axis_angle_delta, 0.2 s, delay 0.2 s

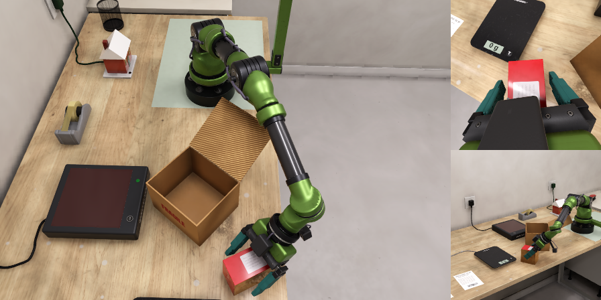R 630 114 58, 37 -53 -76, -82 -57 0, 94. Camera 879 74 846, -59 -1 -81, -3 100 0

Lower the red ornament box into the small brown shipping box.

position: 0.0 0.0 0.0; gripper: 8.2
